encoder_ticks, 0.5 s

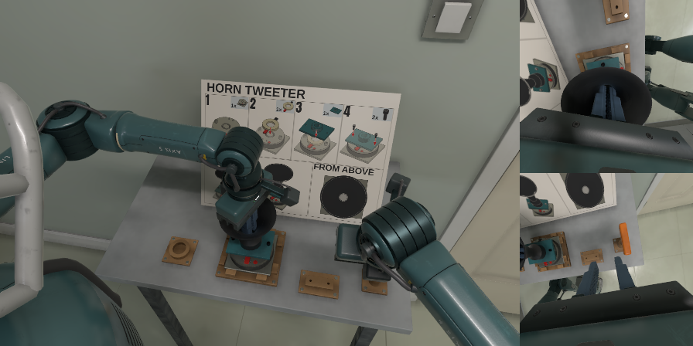R joints 81 80 -72 131 -98 81 37, 399 -291 173, 36 9 -93, 25 -97 0, 30. L joints 87 3 -89 87 -93 91 -18, 415 -68 110, 0 0 -100, -98 19 0, 5. Torso joints 353. Base. Camera 72 -273 709, 60 30 -74, 40 -91 -5
2968,2953,1233,3543,928,2968,2474,30,3041,2087,1039,3036,993,3085,1845,5,353,0,0,2048

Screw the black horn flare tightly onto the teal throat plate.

2968,2953,1233,3543,928,2968,2474,30,3050,2087,1029,3038,1001,3076,1115,12,353,0,0,2048
